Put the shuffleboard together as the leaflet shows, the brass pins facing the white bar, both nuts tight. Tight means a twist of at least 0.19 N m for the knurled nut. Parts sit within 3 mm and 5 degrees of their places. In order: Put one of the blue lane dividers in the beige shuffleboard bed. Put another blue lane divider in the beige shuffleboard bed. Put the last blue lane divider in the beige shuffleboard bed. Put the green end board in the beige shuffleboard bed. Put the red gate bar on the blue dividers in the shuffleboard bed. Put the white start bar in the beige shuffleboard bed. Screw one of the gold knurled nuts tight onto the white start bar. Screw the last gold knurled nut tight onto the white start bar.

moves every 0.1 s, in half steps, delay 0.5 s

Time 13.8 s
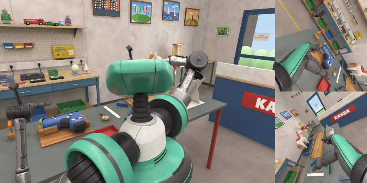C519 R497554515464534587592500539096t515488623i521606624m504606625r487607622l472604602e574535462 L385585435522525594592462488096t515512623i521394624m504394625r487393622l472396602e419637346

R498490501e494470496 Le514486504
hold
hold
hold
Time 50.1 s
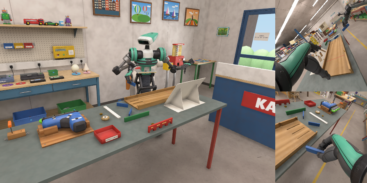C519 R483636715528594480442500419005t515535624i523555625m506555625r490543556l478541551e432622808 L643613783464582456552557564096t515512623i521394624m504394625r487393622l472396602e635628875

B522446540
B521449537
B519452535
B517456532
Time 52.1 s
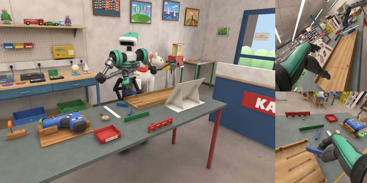C519 R484636645533594492478500402005t515535624i523555625m506555625r490543556l478541551e400622706 L605613770484582445523557579096t515512623i521394624m504394625r487393622l472396602e558628851

R524514496501484497500
R530516494501478497500
R534520493503472497500
R535522493504468494500
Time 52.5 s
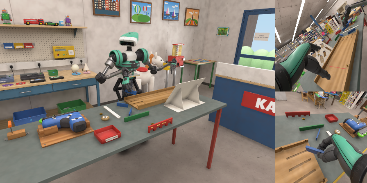C519 R484636645533594492478500402005t515535624i523555625m506555625r490543556l478541551e400622706 L605613771484582445523557579096t515512623i521394624m504394625r487393622l472396602e558628851

R535522493502468493500
R535522493501466491500
R535522493503466491500
R535522491503466491500
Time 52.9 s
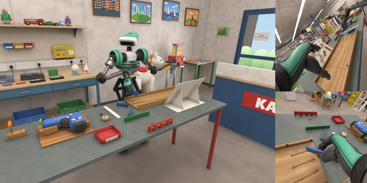C519 R489639645535594498490501400005t515535624i523555625m506555625r490543556l478541551e401622706 L605613771484582445523557579096t515512623i521394624m504394625r487393622l472396602e558628851

R533522491501466489500
R533524491500468487500
R534526493500470487500
R534526493500472487500
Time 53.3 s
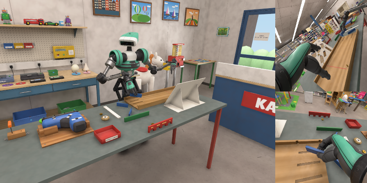C519 R498645643538592511518504402005t515535624i523555625m506555625r490543556l478541551e403622705 L605613771484582445523557579096t515512623i521394624m504394625r487393622l472396602e558628851

R527528493500476487500
R521530493501480489500
R511528496500488494500t500511496
R503526501
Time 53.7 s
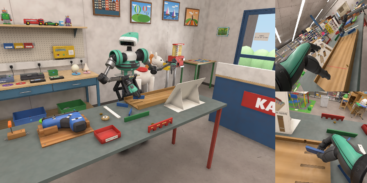C519 R505650642541589522542504409005t515535624i523555625m506555625r490543556l478541551e407623703 L605613771484582445523557579096t515512623i521394624m504394625r487393622l472396602e558628851

R499516503499498498500
hold
hold
hold
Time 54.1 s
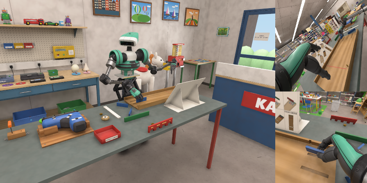C519 R511657641543585531557501418005t515535624i523555625m506555625r490543556l478541551e412624702 L605613771484582445523557579096t515512623i521394624m504394625r487393622l472396602e558628851

R498508501492502501500
R497518503483500499500
R497516505485500499500
R499510503493500498500
R498508501497500499500
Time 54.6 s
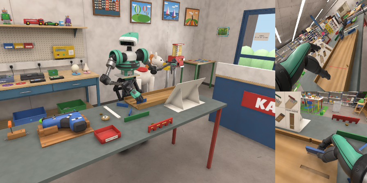C519 R511660641543585531559500419005t515535624i523555625m506555625r490543556l478541551e413625702 L605613771484582445523557579096t515512623i521394624m504394625r487393622l472396602e558628851

R500506500
R499504503
R499502504
R501502504503500501500
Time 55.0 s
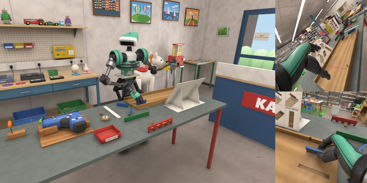C519 R511662641544587524558493419005t515535624i523555625m506555625r490543556l478541551e411626705 L605613771484582445523557579096t515512623i521394624m504394625r487393622l472396602e558628851

R505502503
R504504499504500501500
R501506497506500500500
R501508496511500501500
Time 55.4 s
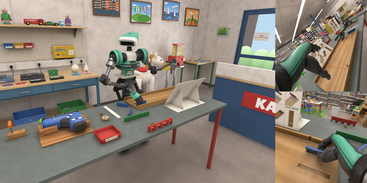C519 R511664642544587523559491419005t515535624i523555625m506555625r490543556l478541551e411627705 L605613771484582445523557579096t515512623i521394624m504394625r487393622l472396602e558628851

R500508494513500502500
hold
hold
hold
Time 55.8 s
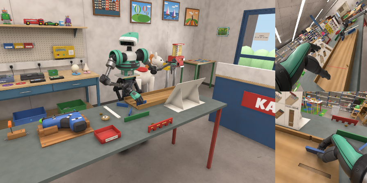C519 R511665642544587524559493419005t515535624i523555625m506555625r490543556l478541551e412627705 L605613771484582445523557579096t515512623i521394624m504394625r487393622l472396602e558628851

Rt501509497i500496498m500496498
R500498500t500503499i500499499m500499499
Rt500499500i500501500m500501500
Rt500499500i499501500m500501500
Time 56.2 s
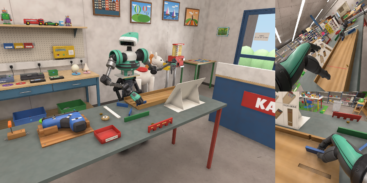C519 R511666641543585531558500419005t515535624i523555625m506555625r490543556l478541551e414626704 L605613771484582445523557579096t515512623i521394624m504394625r487393622l472396602e558628851

Rt500498500i499502500m500502500
Rt500498500i500503500m500502500
Rt500494500i500507500m500507500r500499501l500499501
Rt500490500i501512500m500512500r500497503l501498503
Rt500493500r500498506l500498505
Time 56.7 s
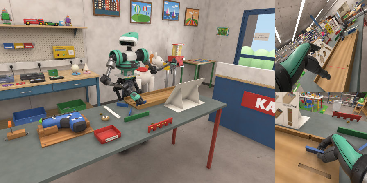C519 R511666641543585531558500419008t515533624i523557625m506557625r490543556l478541551e414626704 L605613771484582445523557579096t515512623i521394624m504394625r487393622l472396602e558628851

Rr500499504
R500498500r500500503
R500484500r500500502l500501503
R497466499r500500502
R489450497500504500500r500500502l501500502
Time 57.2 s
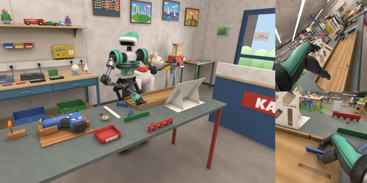C519 R511666641543585531558500419020t515528624i523563625m506563625r490541557l478540552e414626704 L605613771484582445523557579096t515512623i521394624m504394625r487393622l472396602e558628851

R477444499501508502500r500500502l501500501
R455452498499518504500r500500502l501500501
R440464497500528506500r500500502l500500501
R436478496499534504500
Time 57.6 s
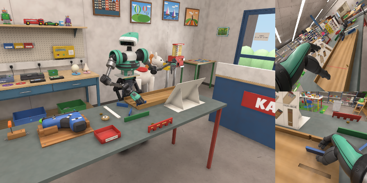C519 R511665641543585531559500419031t515524624i524570625m506570625r490540562l478539556e414626703 L605613771484582445523557579096t515512623i521394624m504394625r487393622l472396602e558628851

R436486496499536504500l500499501
R437492495499536503500
R440496497499536503500
R440498497501536502500
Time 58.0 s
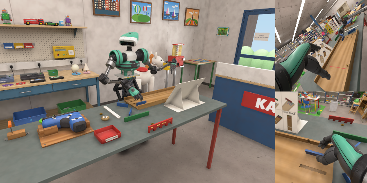C519 R506654641544586527552500415031t515524624i524570625m506570625r490540564l479540558e408623703 L605613771484582445523557579096t515512623i521394624m504394625r487393622l472396602e558628851

R439496495500536500500
R439498495499536498500e475504533
R439498495501536497500e478508537
R437502495501534497500
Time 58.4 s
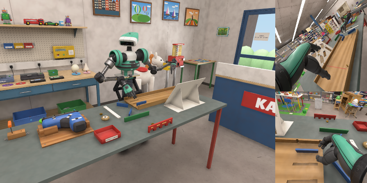C519 R494650639546587515531500405031t515524624i524570625m506570625r490540566l478539560e396621708 L605613771484582445523557579096t515512623i521394624m504394625r487393622l472396602e558628851

R437506495501532496500
R444516497501528496500
R455524498501524496500
R476528497501516497500
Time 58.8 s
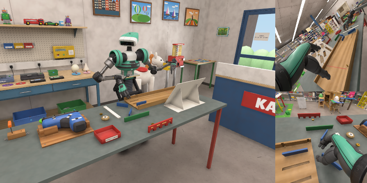C519 R481649638549587501504499400031t515524624i524570625m506570625r490540566l478539560e390622716 L605613771484582445523557579096t515512623i521394624m504394625r487393622l472396602e558628851

R493528498
R500518500500502500500
hold
hold
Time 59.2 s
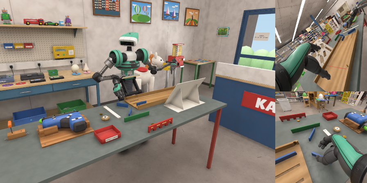C519 R466650636551585488477500403031t515524624i524570625m506570625r490540566l478539560e387625725 L605613771484582445523557579096t515512623i521394624m504394625r487393622l472396602e558628851

R500500500
R500502500
R501516502
R503530503
